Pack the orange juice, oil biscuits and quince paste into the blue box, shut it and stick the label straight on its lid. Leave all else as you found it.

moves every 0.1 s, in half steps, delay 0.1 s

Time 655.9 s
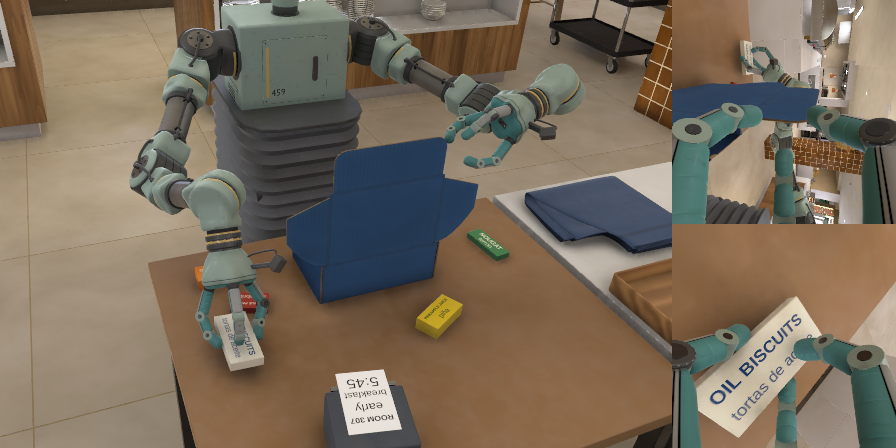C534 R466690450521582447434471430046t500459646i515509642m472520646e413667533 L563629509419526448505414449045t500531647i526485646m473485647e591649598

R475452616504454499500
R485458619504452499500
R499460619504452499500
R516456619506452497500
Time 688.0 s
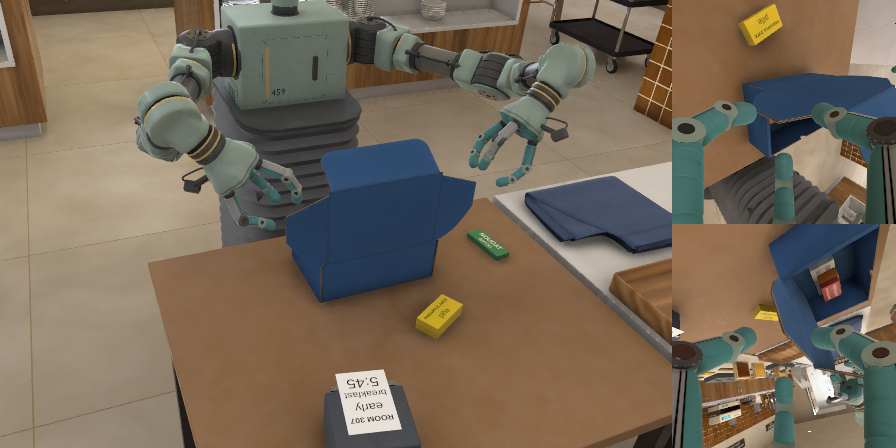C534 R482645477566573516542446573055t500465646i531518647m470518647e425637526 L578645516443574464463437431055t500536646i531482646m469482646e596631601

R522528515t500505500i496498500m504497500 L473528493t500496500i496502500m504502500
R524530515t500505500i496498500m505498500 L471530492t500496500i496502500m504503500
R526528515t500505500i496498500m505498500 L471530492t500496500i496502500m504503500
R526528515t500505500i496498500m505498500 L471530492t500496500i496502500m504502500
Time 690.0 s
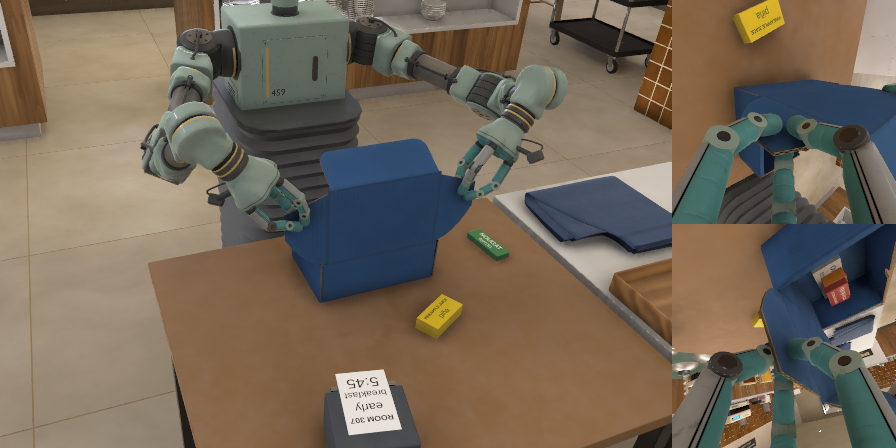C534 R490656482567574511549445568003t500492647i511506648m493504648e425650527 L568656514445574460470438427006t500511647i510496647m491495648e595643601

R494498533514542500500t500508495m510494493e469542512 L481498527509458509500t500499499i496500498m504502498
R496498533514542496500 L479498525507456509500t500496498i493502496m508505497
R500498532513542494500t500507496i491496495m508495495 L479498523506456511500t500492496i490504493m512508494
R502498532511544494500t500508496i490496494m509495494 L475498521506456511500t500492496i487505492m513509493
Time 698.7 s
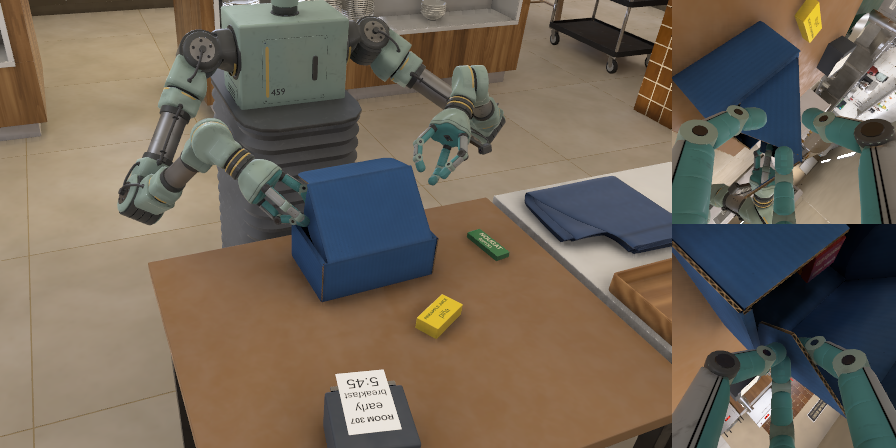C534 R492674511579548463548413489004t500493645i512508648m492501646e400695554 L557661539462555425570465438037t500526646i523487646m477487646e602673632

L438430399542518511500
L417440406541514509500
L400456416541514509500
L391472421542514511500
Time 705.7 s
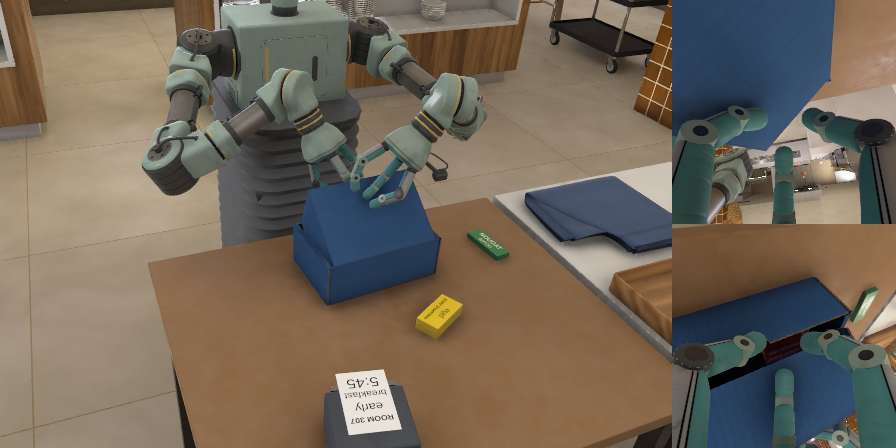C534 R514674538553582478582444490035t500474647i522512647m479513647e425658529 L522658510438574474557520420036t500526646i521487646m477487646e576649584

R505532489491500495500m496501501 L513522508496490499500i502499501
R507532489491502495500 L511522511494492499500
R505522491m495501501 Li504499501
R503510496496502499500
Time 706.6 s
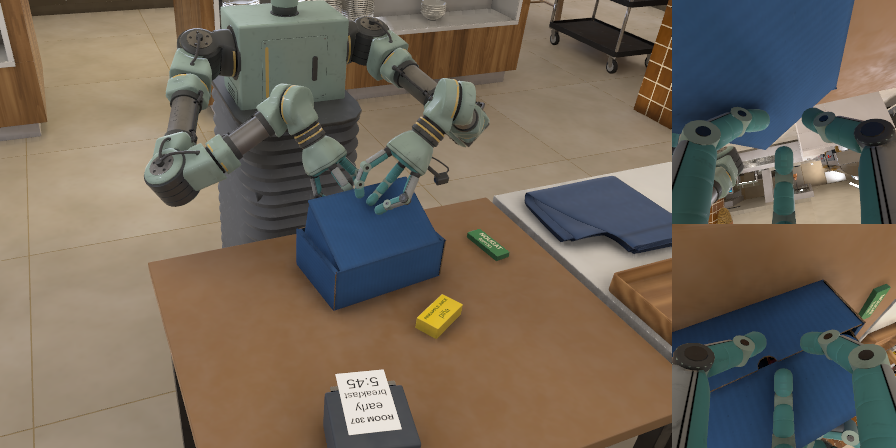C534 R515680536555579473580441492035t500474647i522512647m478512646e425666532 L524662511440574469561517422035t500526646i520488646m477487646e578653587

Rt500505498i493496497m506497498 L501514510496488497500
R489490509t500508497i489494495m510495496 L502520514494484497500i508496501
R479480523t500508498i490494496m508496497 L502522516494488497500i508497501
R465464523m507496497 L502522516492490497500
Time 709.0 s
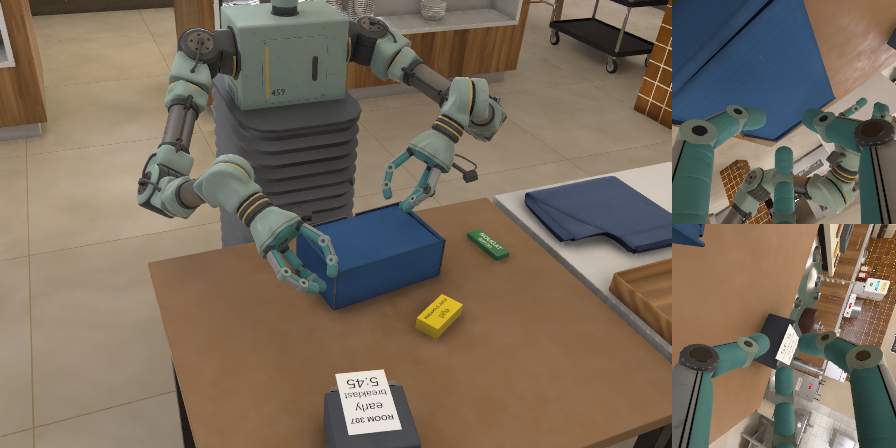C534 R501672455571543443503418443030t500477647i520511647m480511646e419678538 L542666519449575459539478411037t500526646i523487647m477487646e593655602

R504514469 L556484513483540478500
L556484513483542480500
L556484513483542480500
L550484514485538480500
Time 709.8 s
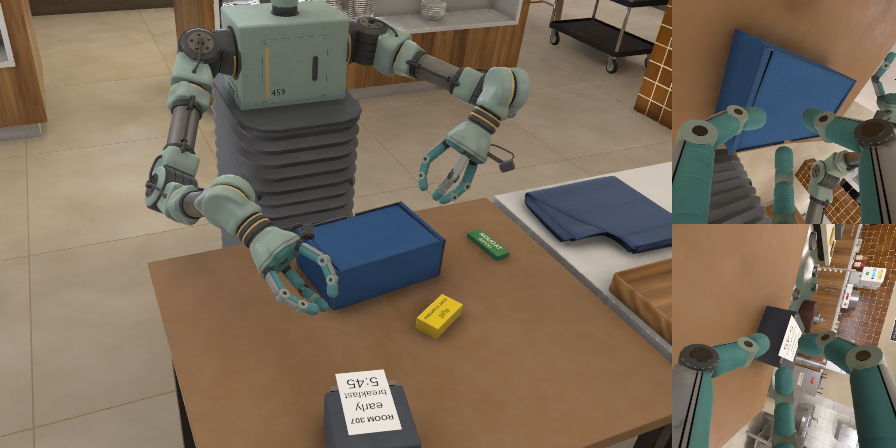C534 R501675451570540441499418443030t500477647i520511647m480511646e421678538 L557663522450580466497460408037t500526646i523487647m477487646e598645605

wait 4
R498496502
hold
hold
R498496502 B501496503
B506485513
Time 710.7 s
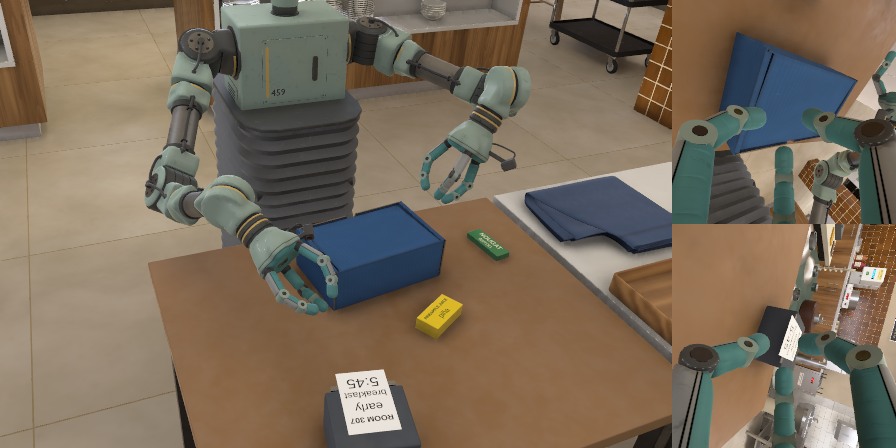C534 R502674451570540441500418443030t500477647i520511647m480511646e421678537 L558663522450580466497459409037t500526646i523487647m477487646e598644605

B512470526
B517457537
B519451543
B520451543
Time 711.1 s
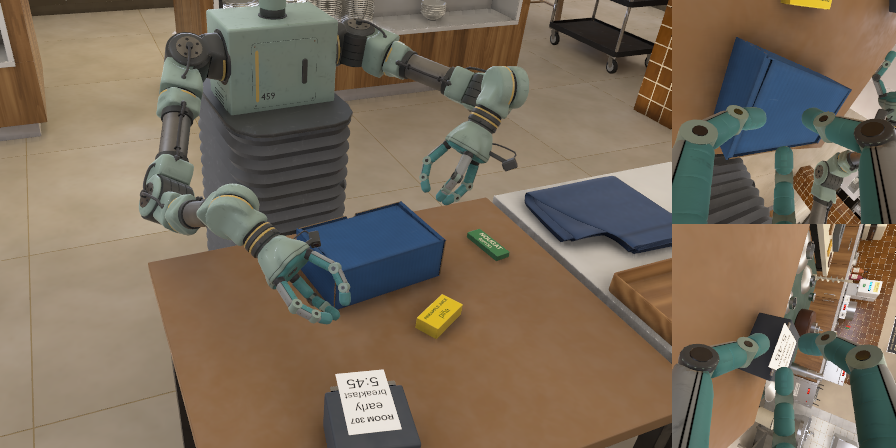C534 R508675442576540449505418443030t500477647i520511647m480511646e420678521 L557663519454580462505459409037t500526646i523487647m477487646e589644605

B517457537
B512469527
B506486514
hold
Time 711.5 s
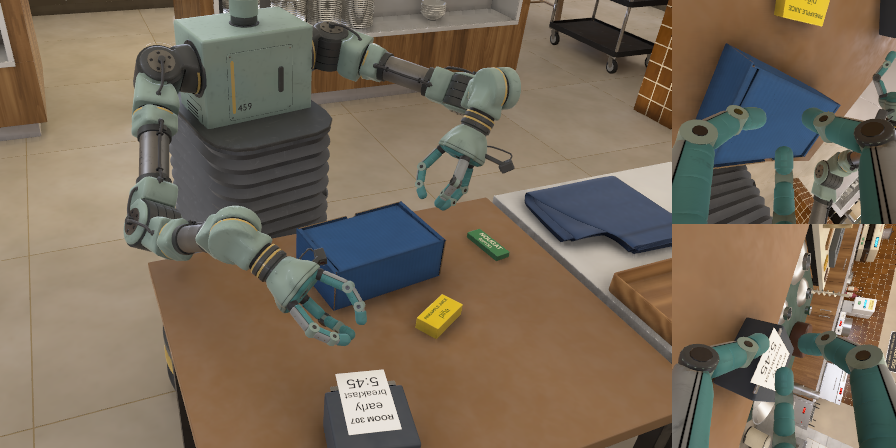C534 R514675435580540455509418443030t500477647i520511647m480511646e420678508 L556663515457580458513460409037t500526646i523487647m477487646e582645606

hold
hold
hold
hold
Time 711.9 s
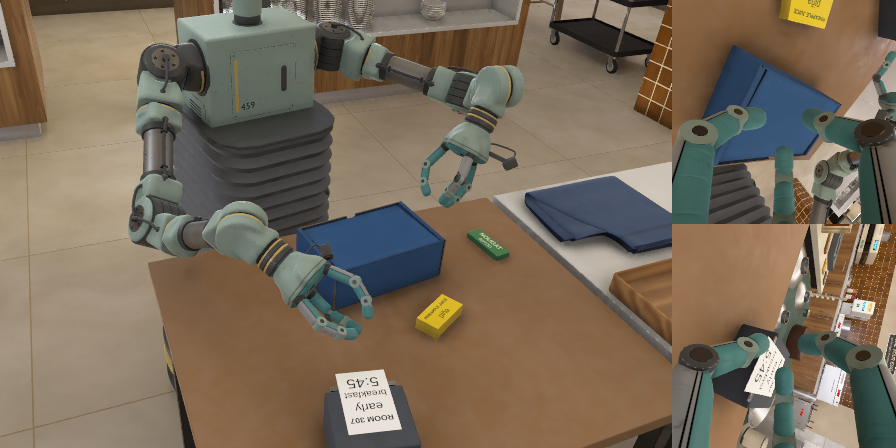C534 R515674437580540455510418444030t500477647i520511647m480511646e420678507 L558662518457580458513459410037t500526646i523487647m477487646e583645606

hold
hold
hold
hold
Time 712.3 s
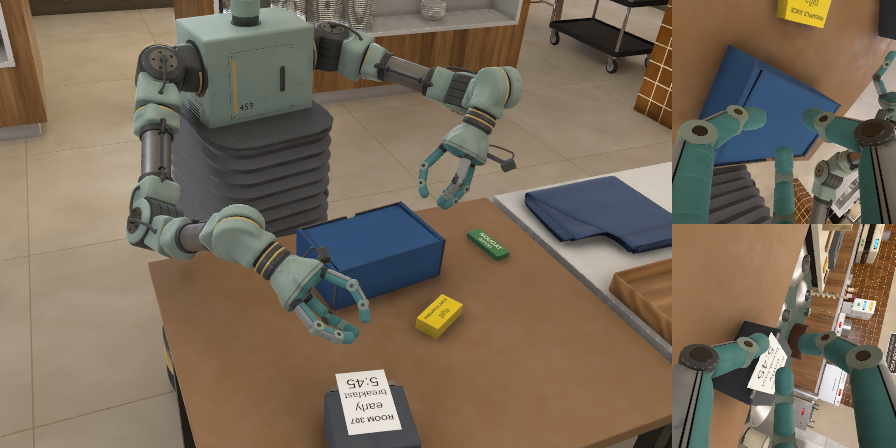C534 R515674436580540455510418444030t500477647i520511647m480511646e420678507 L557663517457580458513459410037t500526646i523487647m477487646e582644606

hold
hold
R502518482 Lt500494500i494504500m505503501
R505536463 Lt500488500i489506500m509505501
R507548449 Lm510506500
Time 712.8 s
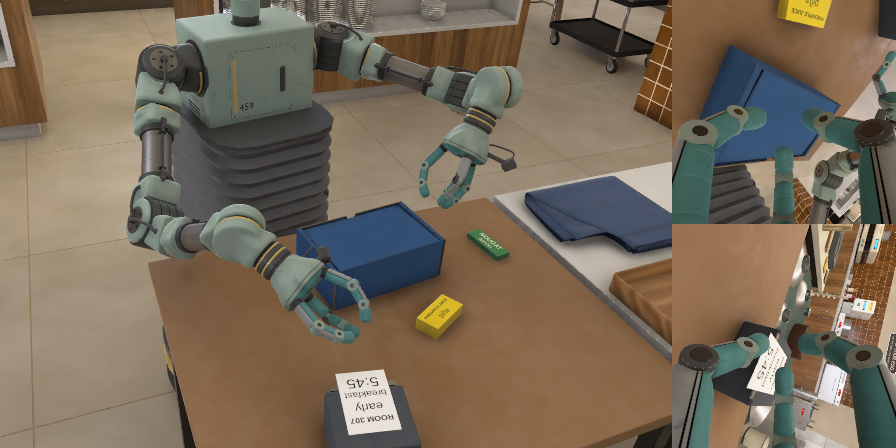C534 R515675436580540455510418444030t500477647i520511647m480511646e420678507 L557663517457580458513459410035t500525646i522487647m478487646e582644606

R508542451 Lt500498499i496502498m504502498
R504528465 Lt500495498i492505496m508505496
Lt500499499i498501499m502501499
Lt500495499i495503499m505503499
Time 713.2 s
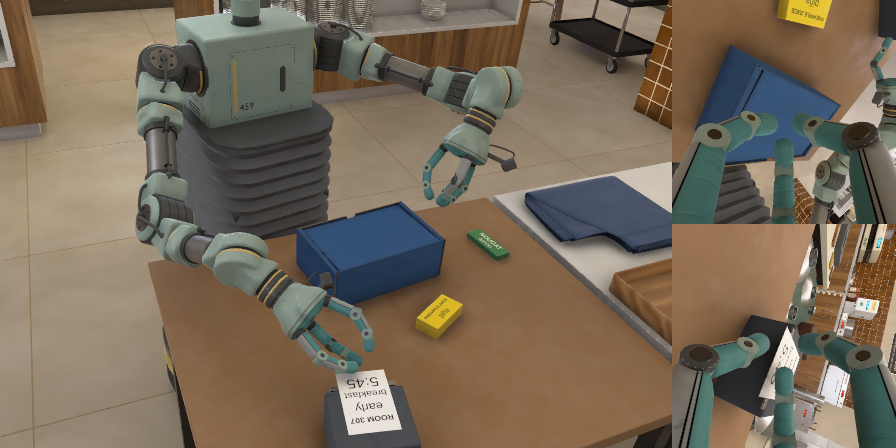C534 R516683427580540455510418444030t500477647i520511647m480511646e425676507 L557663517457580458513459410015t500516646i513493645m486492645e582645606

Lt500494498i493504497m507504497
Lt500493498i492505496m508505496
Lt500502502i504498502m497498502
R499498496 Lt500503502i502499502m498498502
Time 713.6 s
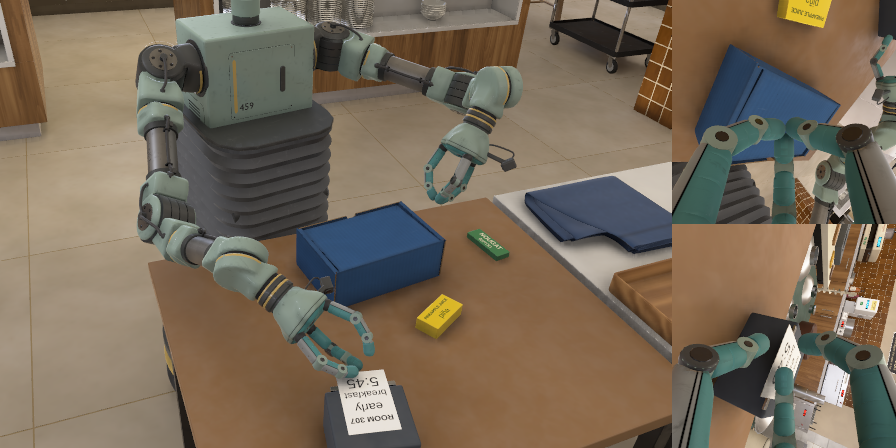C534 R516683427580540455510418444030t500477647i520511647m480511646e425675506 L557663517457580458513459410000t500510644i506497643m493496643e582644606

R502496484 Lt500504502i505496503m495497503
R502496471 Li503498502
R504496467
R503496473
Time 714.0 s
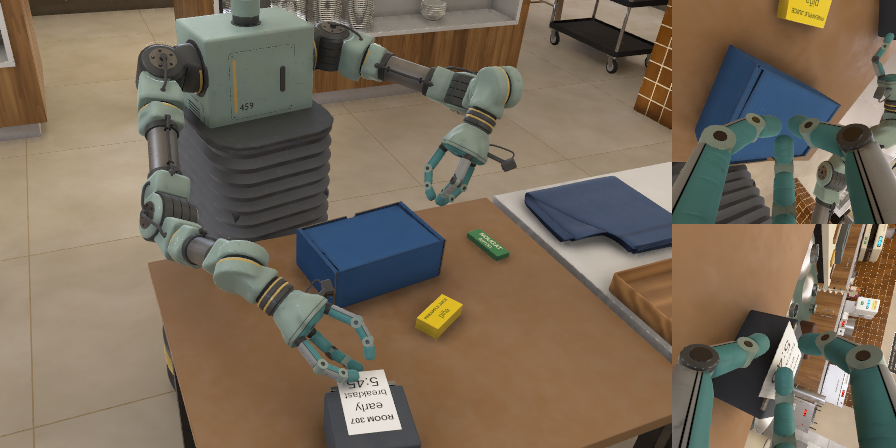C534 R517683423580540455510418444030t500477647i520511647m480511646e429672505 L557663517457580458513459410010t500513646i511494646m488494646e582644606

R500496486500500500500
hold
R498496502
hold
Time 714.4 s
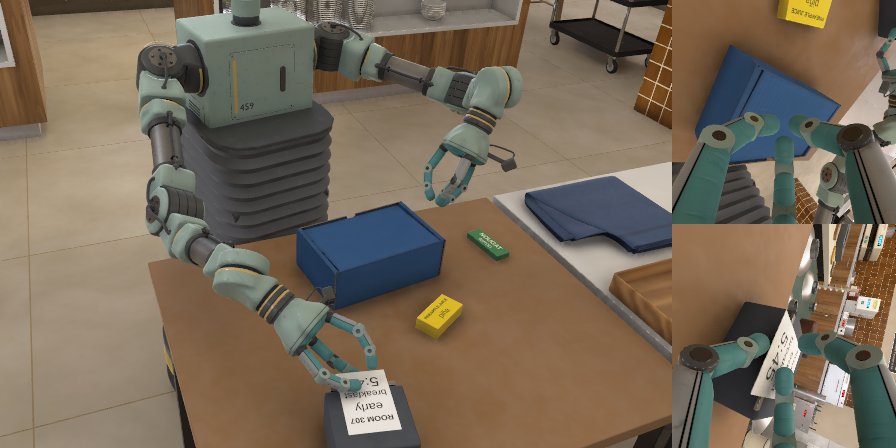C534 R517684420580540455510418444030t500477647i520511647m480511646e430669505 L557663517457580458513459410011t500514646i512493647m488493646e582645606

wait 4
R499496506
hold
hold
hold
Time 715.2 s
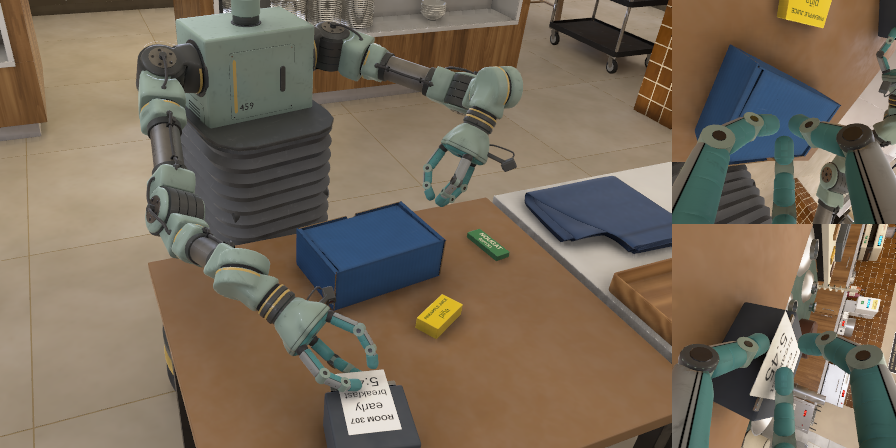C534 R518683421580540455510418444030t500477647i520511647m480511646e430670505 L557663517457580458513459410011t500514646i512493647m488493646e582645606

Rt500505500i496498500m503498500
Rt500506500m504498500
Rt500506500i496498500m504498500
Rt500506500i496497500m504498500
Rt500506500i496497500m504497500
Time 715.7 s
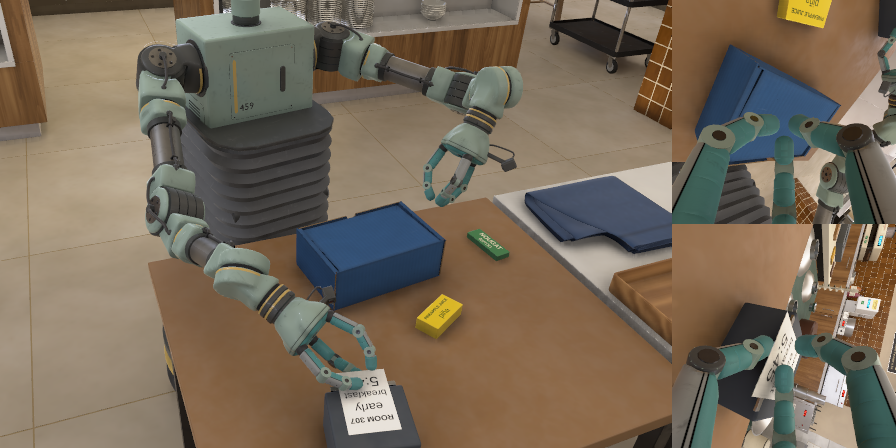C534 R518683421580540455510418444022t500482647i517510647m484510646e430670505 L557663517457580458513459410011t500514646i512493647m488493646e582644606

Rt500506500i495497500m504497500
Rt500506500i495498500m504497500
Rt500506500i495498500m504497500
Rt500506500i495497500m505497500
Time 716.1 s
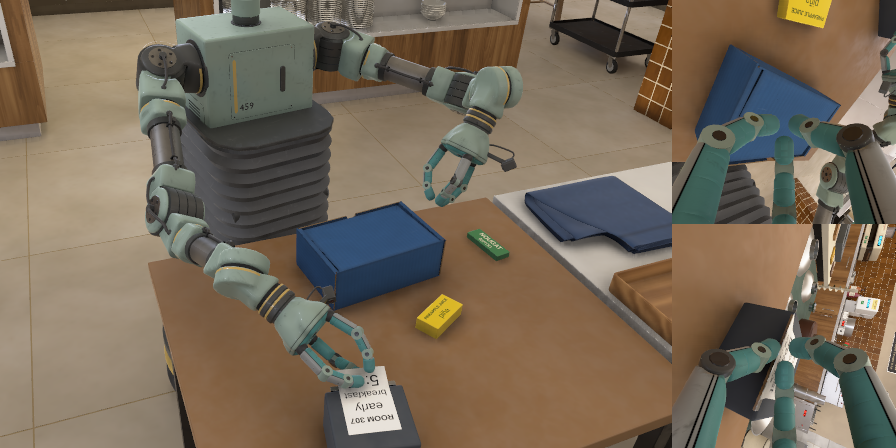C534 R517683421580540455510418444011t500489647i512507647m487508647e430670505 L557663517457580458513459410011t500514646i512493647m488493646e582644606

Rt500506499i495497499m505496499
Rt500503499i499499500m506495499
Rt500502499m506494499
hold
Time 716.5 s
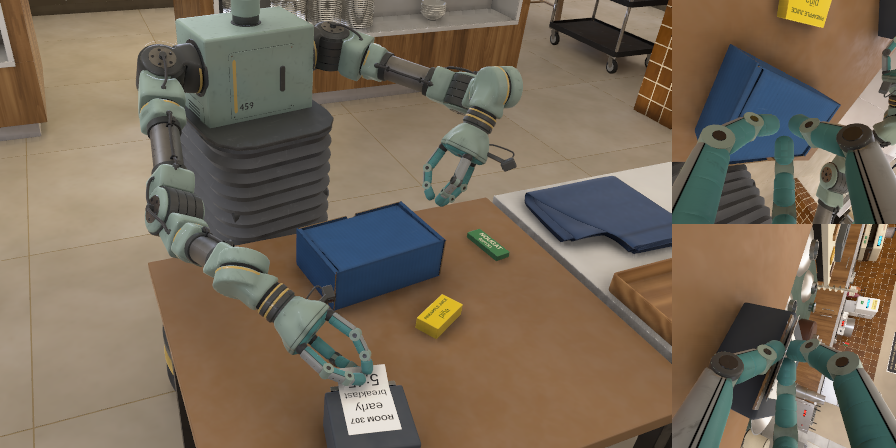C534 R517683421580540455510418444004t500492648i508505647m492508648e430670505 L557663517457580458513459410011t500514646i512493647m488493646e582645606

R498498502t500507497i493496496m504494496
Rt500512494i488493493m508491493
Rt500514492i485491490m513489489
Ri487491492
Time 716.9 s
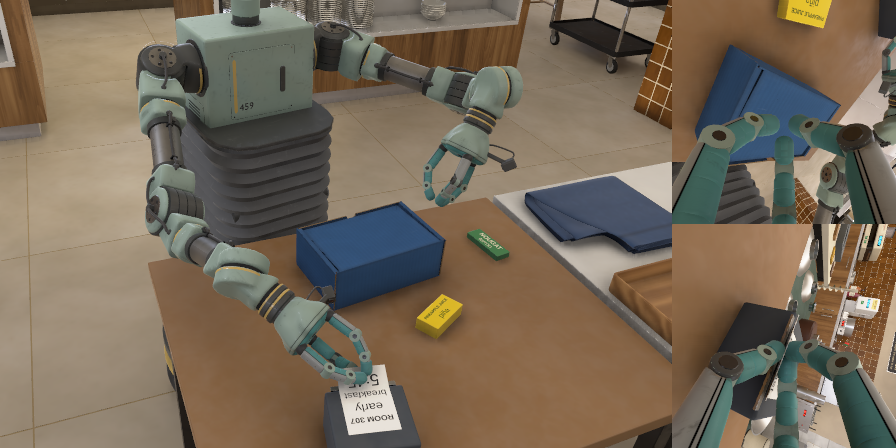C534 R517683421580540455510418444000t500493647i506505646m494508647e430670505 L557663517457580458513459410011t500514646i512493647m488493646e582645606

Rt500513493
Ri487491491
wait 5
R496494502
R496478502
R497458504
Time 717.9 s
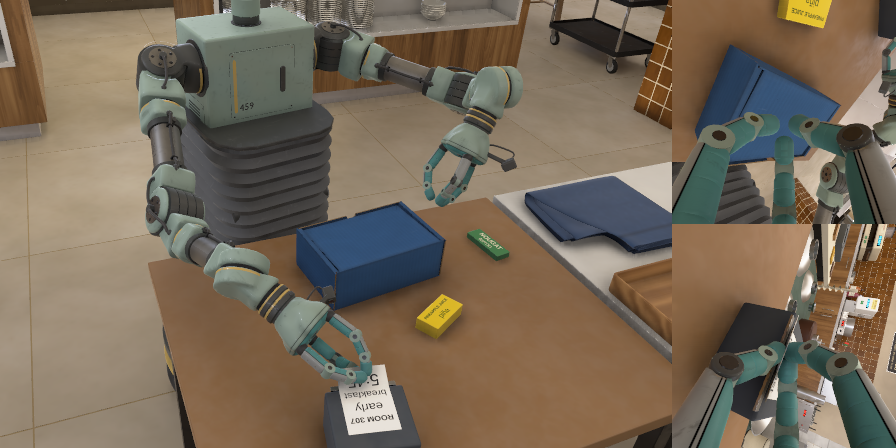C534 R518683421580540455510418444000t500494647i506505646m495507646e430670505 L557663517457580458513459410011t500514646i512493647m488493646e582645606

R495432509
R494412515t500511494i489493493m510491493
R495402521t500509496i491494495m508492495
R498400529500498500500
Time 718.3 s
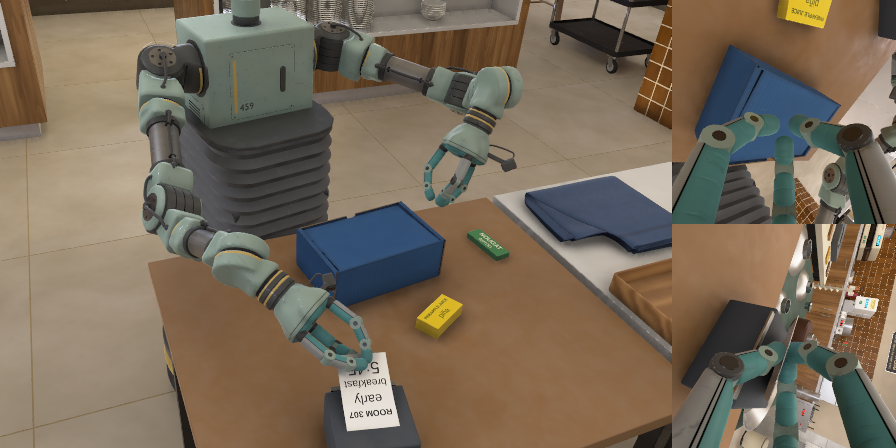C534 R517675421580540455510418444000t500494647i506504646m495506646e429667503 L557663517457580458513459410011t500514646i512493647m488493646e582644606

R499410551500496500500t500509495
R499426573500494500500m508492494
R503452598500490500500
R505476614500488500500t500510495i490493494
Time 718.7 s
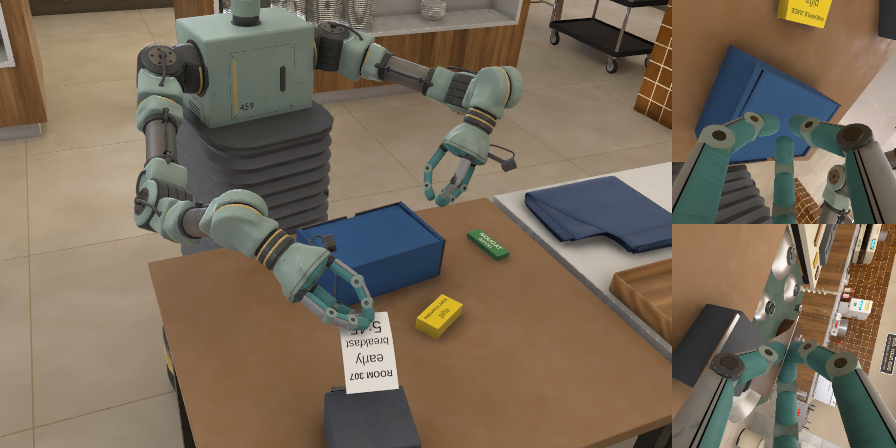C534 R517659430581540457511418444000t500494647i506504646m495506646e424666502 L557663517457580458513459410011t500514646i512493647m488493646e582645606

R506492622502486500500t500511495i488493493m510491493
R506496624502486500500t500512494i487492492m511490492
R506498626500486500500t500513493i486492491m512490491
R506500626500486500500
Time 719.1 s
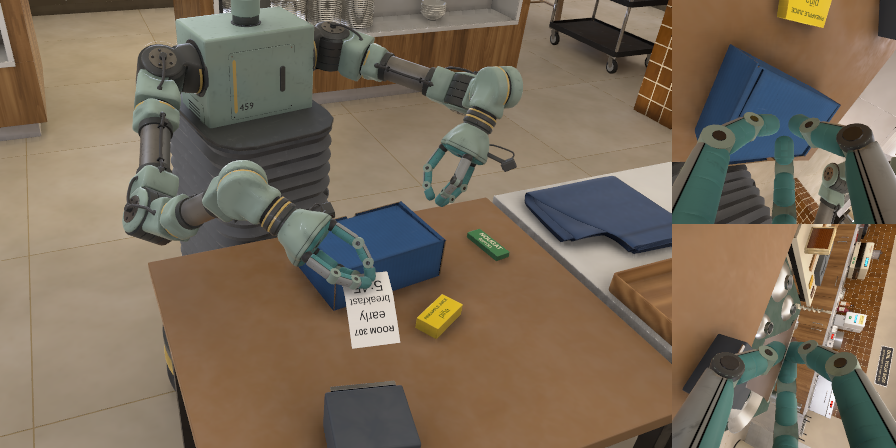C534 R518657447583541462515418444000t500494647i506504646m495506646e420671503 L557663517457580458513459410011t500514646i512493647m488493646e582645606

R506500626500486500500
R506500624500486500500t500512493i487492491
R506498624500486500500
R508498624500486500500
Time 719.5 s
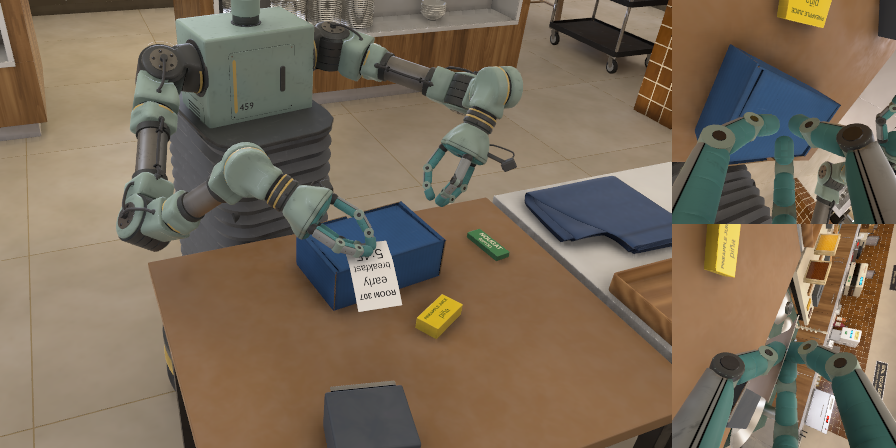C534 R520658471586541469519418446000t500494647i506504646m495506646e416677506 L557663517457580458513459410011t500514646i512493647m488493646e582644606

R508498624500486500500t500509495i491494494m508492494e508524515
R508500626500486500500
R506500626502486500500
R506500624500486500500
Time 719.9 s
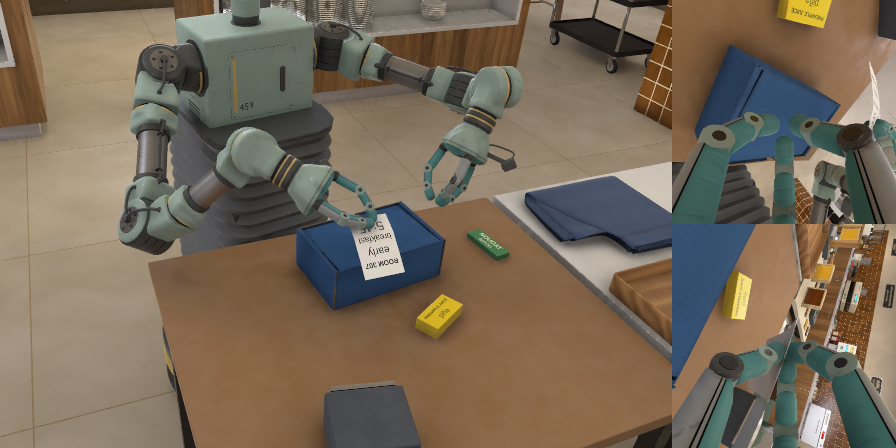C534 R521658489588540475523418448000t500493647i506504646m495506646e416680508 L557663517457580458513459410011t500514646i512493647m488493646e582644606

R506502620500486500500
R504508610500488500500
R502520580
R500534548502496500500 L494498499
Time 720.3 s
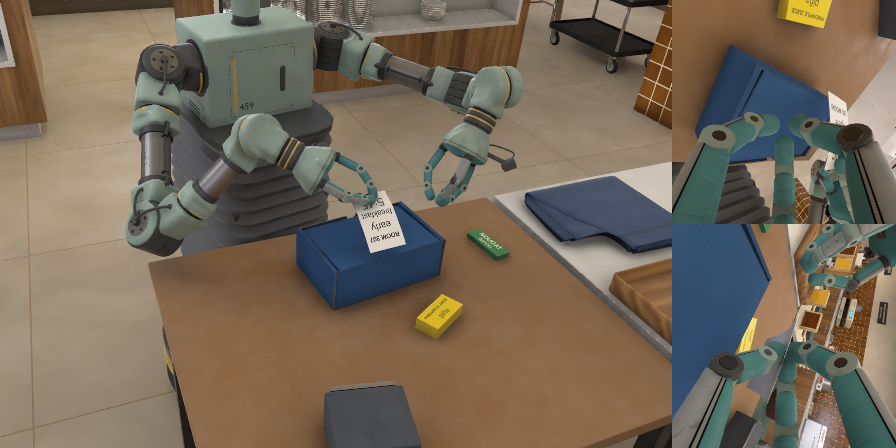C534 R522659509590541481527418449000t500493647i506504646m495506646e419683510 L557663517457580458513459410011t500514646i512493647m488493646e582644606

R495544527504498501500e493538525 L478506489
R492544517506498503500e489534524 L459514477
R490538517511498507500 L439522468
R488532516513500506500 L431524463
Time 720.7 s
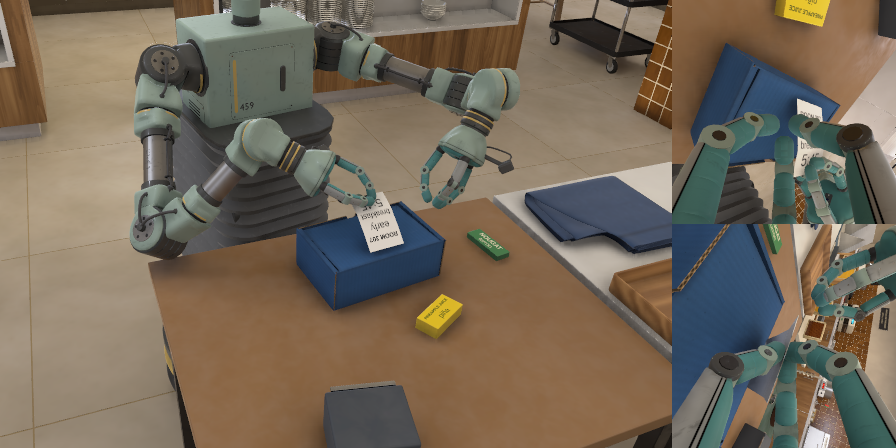C534 R522665516590541484528419449000t500493647i506504646m495506646e419688514 L554664515457580458513459410011t500514646i512493647m488493646e580646603

R488538516517500510500 L426526459
R494496499500500498500 L499494504 B500500500
hold
R496498497500500500500
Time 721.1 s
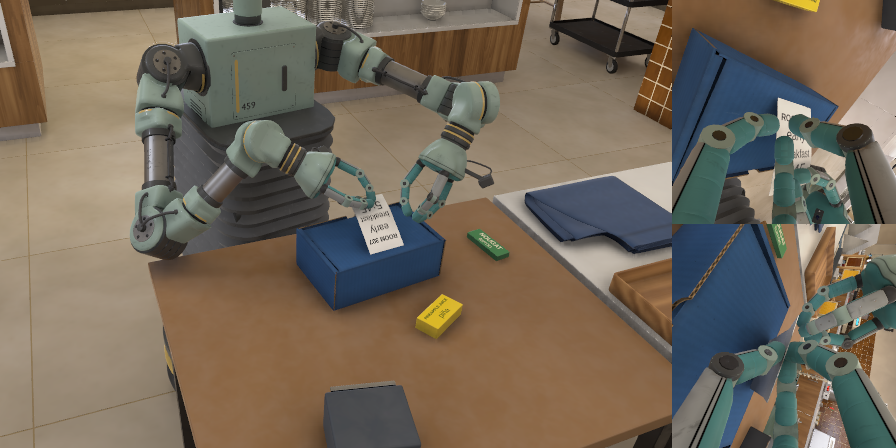C534 R522666517589542485529420447000t500493647i506504646m495506646e419688513 L548667511457580458513459410011t500514646i512493647m488493646e579647601

hold
L498494500
R496498499500500500500
Re495492493
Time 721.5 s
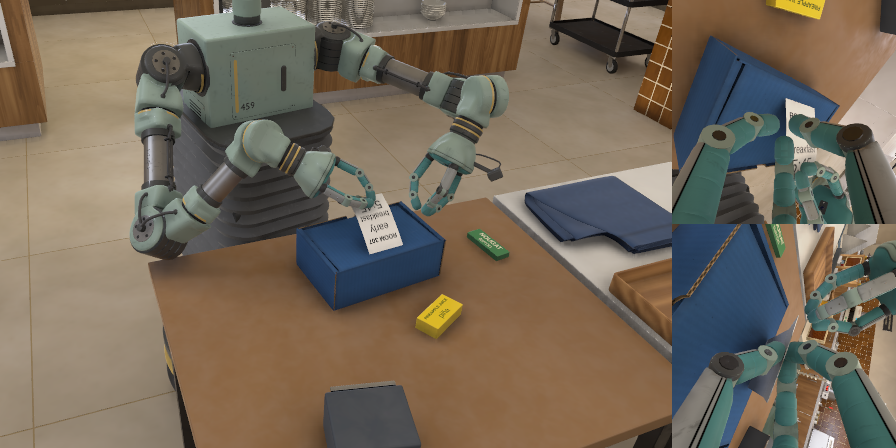C534 R522666516589542485529420447000t500493647i506504646m495506646e419688513 L550666513457580458513459410011t500514646i512493647m488493646e580647601

Rm507493494e490484487
Ri492494494e488480483
hold
hold
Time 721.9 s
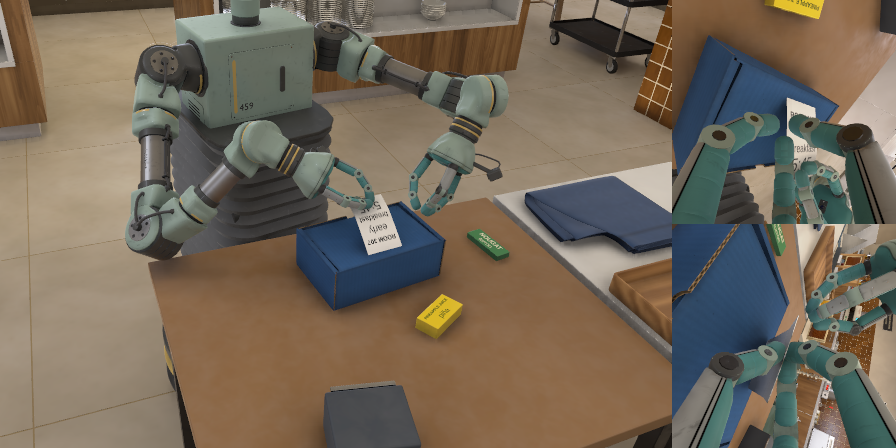C534 R522666516589542485529420447000t500494647i506504646m495506646e417686511 L550665512457580458513459410011t500514646i512493647m488493646e580647602

Rt500508496m506492495
R498496502
hold
Rm507492495e488480485
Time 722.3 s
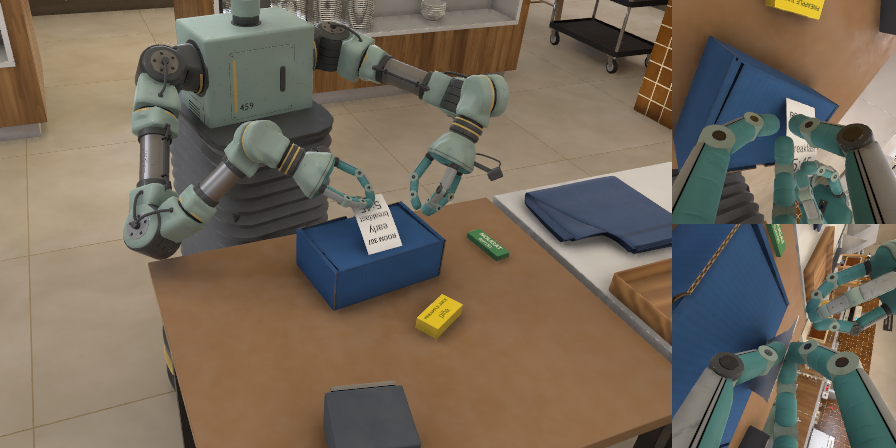C534 R522666516589542485529420447000t500494647i506504646m494506646e417685511 L550665512457580458513459410011t500514646i512493647m488493646e580647602

Re476458471
Ri491494495e467438460
Re466430458
Re469426460
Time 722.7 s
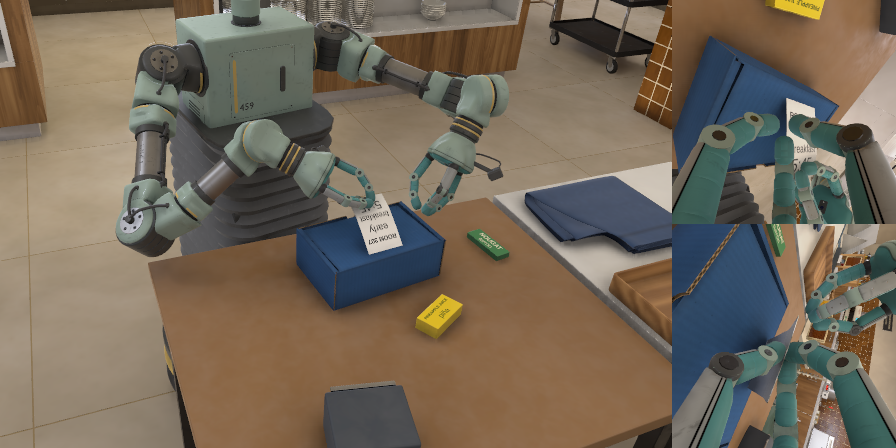C534 R522666516589542485529420447000t500494647i506504646m494506646e414680507 L550665512457580458513459410011t500514646i512493647m488493646e580647602

Re471426463
Re478432469
hold
hold
